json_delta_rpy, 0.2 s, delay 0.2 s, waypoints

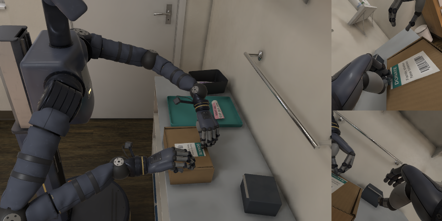R 454 -307 930, 82 1 -57, 57 1 82, 40, tips 15 19 125, 21 74 125, 4 74 125, -13 75 121, -28 76 109. L 566 -157 874, 4 -35 -94, -9 93 -35, 0, tips 15 -44 121, 23 -51 126, 4 -48 124, -13 -51 122, -27 -53 109. Base. Camera 258 -911 1611, 15 79 -59, 99 -14 6

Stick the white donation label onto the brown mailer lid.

{"right": {"position": {"x": -8.6, "y": 8.9, "z": -5.2}, "rotation": {"roll": -0.1, "pitch": 0.1, "yaw": -0.4}, "grip": 0.31, "thumb": {"thumb_x": 0.0, "thumb_y": 6.0, "thumb_z": 0.0}, "index": {"index_x": 0.0, "index_y": -5.0, "index_z": 0.0}, "middle": {"middle_x": 0.0, "middle_y": -5.0, "middle_z": 0.0}, "ring": {"ring_x": 0.0, "ring_y": -5.0, "ring_z": 0.0}, "little": {"little_x": 1.0, "little_y": -5.0, "little_z": 0.0}}, "left": {"position": {"x": 1.4, "y": 1.8, "z": 0.4}, "rotation": {"roll": 0.4, "pitch": -0.1, "yaw": 0.2}, "thumb": {"thumb_x": 0.9, "thumb_y": -12.2, "thumb_z": -4.2}, "index": {"index_x": -2.4, "index_y": 9.6, "index_z": -4.0}, "middle": {"middle_x": 0.0, "middle_y": 2.0, "middle_z": -1.0}, "ring": {"ring_x": 0.0, "ring_y": -0.1, "ring_z": 0.0}, "little": {"little_x": 0.0, "little_y": -0.1, "little_z": 0.0}}, "base": {"forward": -0.1, "left": 0.0, "turn_left": 0.0}}
